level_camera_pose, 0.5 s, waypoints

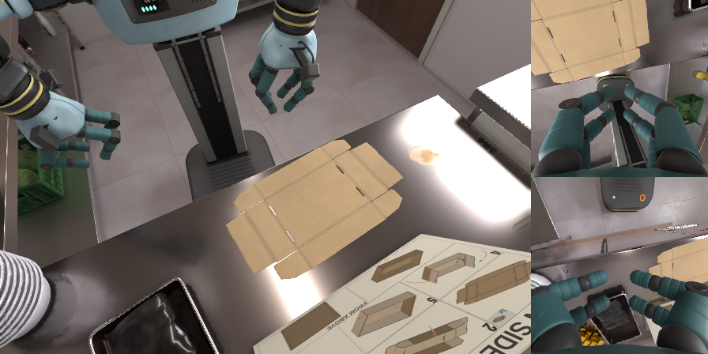R -319 387 282, 14 99 4, 95 -14 28, 23, tips 19 -20 109, 19 19 109, -19 19 109, -19 -20 109. L -4 363 375, -19 98 -6, -94 -20 -28, 12, tips 19 14 131, 19 -14 131, -19 -14 131, -19 14 131. Base. Camera 617, -6 86 50, 100 7 0
R420597321514599504595486528023t500500500i500500500m500500500r500500500 L499591344481598494406480472012t500500500i500500500m500500500r500500500 B500500500

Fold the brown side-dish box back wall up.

R421597320513599504595486528023r500500499 L500591343480598494406479472012 B593580617
